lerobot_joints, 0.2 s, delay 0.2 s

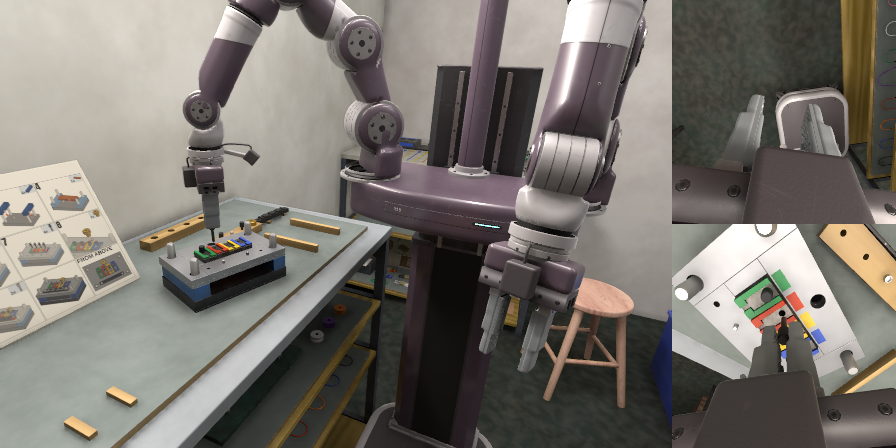R joints 51 18 23 111 0 29 -9, 275 -451 152, 0 0 -100, -67 -74 0, 10. L joints -7 18 21 117 10 12 -21, 424 134 148, 21 -6 -98, -32 -95 -1, 36. Torso joints 784. Base. Camera 880 113 462, -84 -39 -36, -43 90 3
{"right_j1.pos": 50.7, "right_j2.pos": 17.7, "right_j3.pos": 22.5, "right_j4.pos": 111.1, "right_j5.pos": -0.2, "right_j6.pos": 28.7, "right_j7.pos": -8.6, "right_grip.pos": 11, "left_j1.pos": -7.2, "left_j2.pos": 18.0, "left_j3.pos": 20.9, "left_j4.pos": 117.0, "left_j5.pos": 10.4, "left_j6.pos": 11.8, "left_j7.pos": -21.3, "left_grip.pos": 39, "t1.pos": 783.7, "forward.pos": 0.0, "left.pos": 0.0, "turn_left.pos": 0.0}

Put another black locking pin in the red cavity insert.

{"right_j1.pos": 50.7, "right_j2.pos": 18.0, "right_j3.pos": 22.8, "right_j4.pos": 111.1, "right_j5.pos": 0.8, "right_j6.pos": 28.1, "right_j7.pos": -9.8, "right_grip.pos": 7, "left_j1.pos": -7.1, "left_j2.pos": 18.0, "left_j3.pos": 21.0, "left_j4.pos": 116.9, "left_j5.pos": 10.6, "left_j6.pos": 11.8, "left_j7.pos": -21.4, "left_grip.pos": 39, "t1.pos": 783.7, "forward.pos": 0.0, "left.pos": 0.0, "turn_left.pos": 0.0}
